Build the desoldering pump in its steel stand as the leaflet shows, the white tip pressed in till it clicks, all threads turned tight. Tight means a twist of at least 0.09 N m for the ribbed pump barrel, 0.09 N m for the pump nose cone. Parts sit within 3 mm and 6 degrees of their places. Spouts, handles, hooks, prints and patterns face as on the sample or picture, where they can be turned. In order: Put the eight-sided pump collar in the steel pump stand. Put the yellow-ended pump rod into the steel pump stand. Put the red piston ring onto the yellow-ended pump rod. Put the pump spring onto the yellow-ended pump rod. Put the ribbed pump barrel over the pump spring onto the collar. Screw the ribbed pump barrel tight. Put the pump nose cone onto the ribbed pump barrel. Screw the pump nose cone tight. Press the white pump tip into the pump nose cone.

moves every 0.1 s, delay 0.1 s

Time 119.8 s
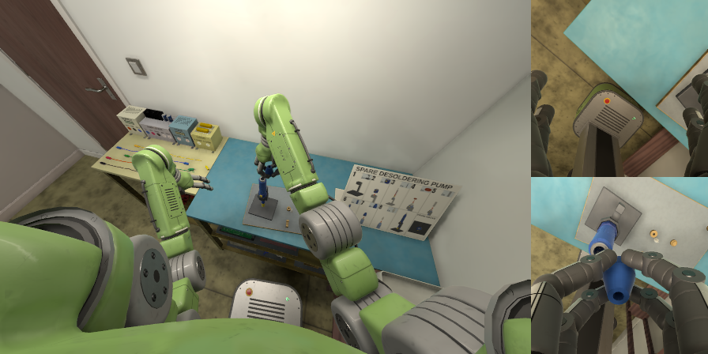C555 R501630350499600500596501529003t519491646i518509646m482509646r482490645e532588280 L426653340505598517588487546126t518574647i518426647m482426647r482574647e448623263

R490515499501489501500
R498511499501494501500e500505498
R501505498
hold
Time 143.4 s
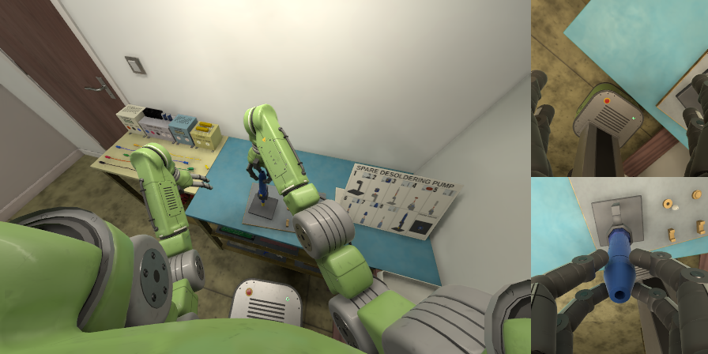C555 R497637350500600500593500463017t519484646i518516646m482517646r482484647e529589281 L426651340505598517588487546126t518574647i518426647m482426647r482574647e448621263

R501499498t500504500i500495500m500496500r500504500
Rt500503500i500497500m500496500
Rt500501499i500496498m500497499r500505498
R501500499500504500500t500505497i500491495m500491496r500511495
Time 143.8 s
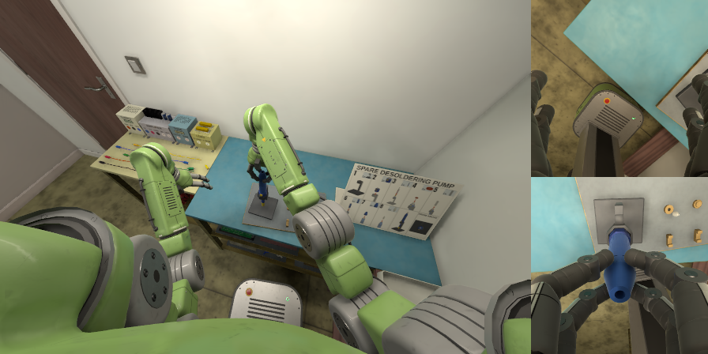C555 R497636350500600500595500468009t519488646i518513647m482513647r482487647e529589281 L426651340505598517588487546126t518574647i518426647m482426647r482574647e448621263

R501500499500512500500t500510495i500484492m500485492r500517491
R501500499500524500500t500511495i500483492m500483492r500519491
R501499499500538500500
R501498498500547500500i500485493
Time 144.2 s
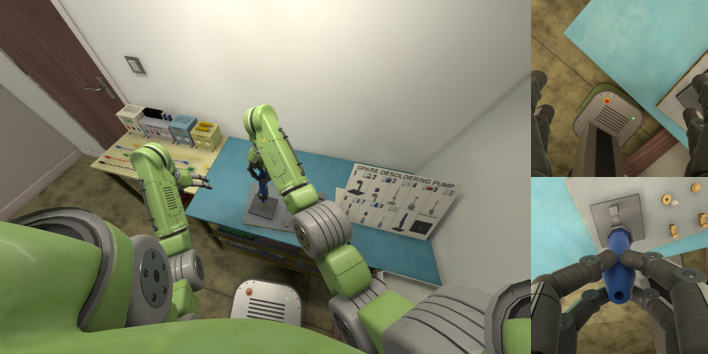C555 R497637350500600500583500444001t519491644i518508644m482510644r482491645e529590281 L426651340505598517588487546126t518574647i518426647m482426647r482574647e448621263

R501498498501550500500
R501499498501550500500t499508497
R501499499500550500500m500485494
R501499499500550500500e499502502
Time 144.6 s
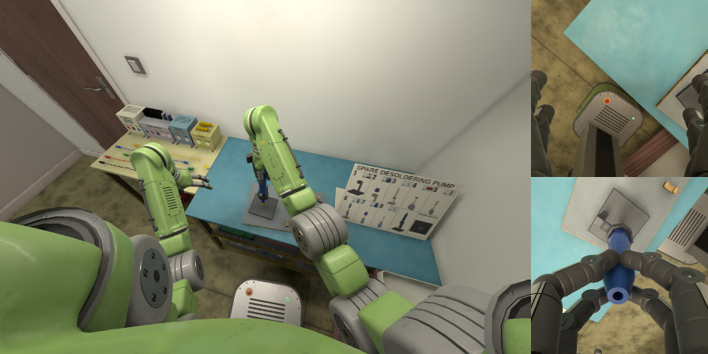C555 R497637350500600500522500402000t519493644i518508644m482509644r482491645e528595282 L426651340505598517588487546126t518574647i518426647m482426647r482574647e448621263

R501499499500550500500i500485493r500518492e500497500 Le499503502
R501499498500550500500
R501499499500550500500e500501501
R501499499500550500500e500497500
